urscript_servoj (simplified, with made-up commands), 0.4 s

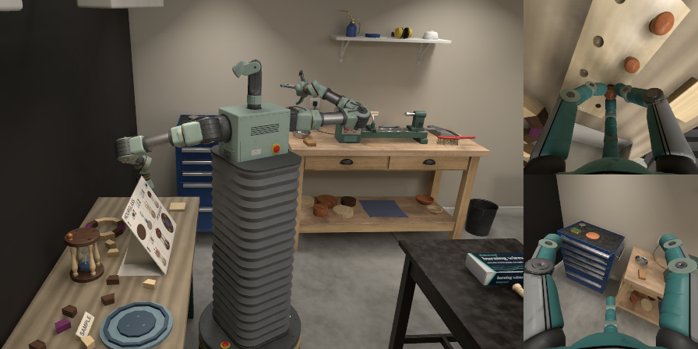R joints 94 114 -65 138 -138 57 -37, 385 -514 586, 96 -19 -19, -24 -92 -29, 142, tips 0 -82 147, 71 41 147, -71 41 147. L joints 66 57 -101 92 -126 70 -37, 443 374 39, 0 0 -100, 53 -85 0, 13, tips 0 14 146, 12 -7 145, -13 -8 145. Torso joints 497. Base. Camera -1510 1016 1014, 76 -53 -37, -56 -83 4
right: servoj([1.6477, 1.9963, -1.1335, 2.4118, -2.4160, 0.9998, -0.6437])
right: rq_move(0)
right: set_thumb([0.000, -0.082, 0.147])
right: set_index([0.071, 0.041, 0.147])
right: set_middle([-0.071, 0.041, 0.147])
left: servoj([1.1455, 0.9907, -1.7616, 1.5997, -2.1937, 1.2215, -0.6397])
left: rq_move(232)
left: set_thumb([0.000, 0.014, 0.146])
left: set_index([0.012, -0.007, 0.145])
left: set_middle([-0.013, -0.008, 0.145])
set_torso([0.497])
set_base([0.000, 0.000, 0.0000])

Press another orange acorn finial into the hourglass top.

right: servoj([1.6480, 1.9972, -1.1329, 2.4126, -2.4151, 0.9998, -0.6439])
left: servoj([1.1665, 1.0220, -1.7629, 1.6363, -2.1944, 1.2422, -0.6472])
left: rq_move(255)
left: set_thumb([0.000, -0.003, 0.137])
left: set_index([-0.009, 0.005, 0.131])
left: set_middle([0.008, 0.004, 0.131])
